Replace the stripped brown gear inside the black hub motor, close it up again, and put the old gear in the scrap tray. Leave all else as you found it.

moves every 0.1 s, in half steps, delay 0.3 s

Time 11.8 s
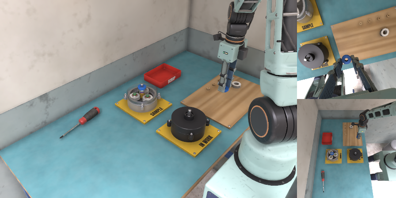C537 R579643458499600499569501572035e571515393

R585534559
R583536557
R579538555
R579540555
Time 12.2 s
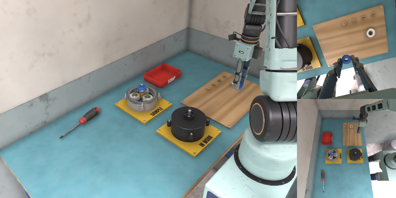C537 R597650471499600499569501572035e577523407

R574544553
R570546551
R552548540
R534548524
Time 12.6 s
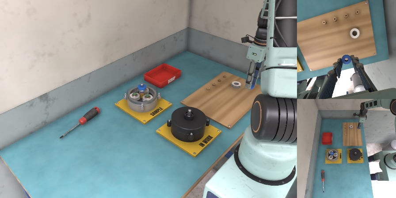C537 R614659483499600499569501572035e586535419

R514540512
R502530504
R500518500
R500510498500500500513
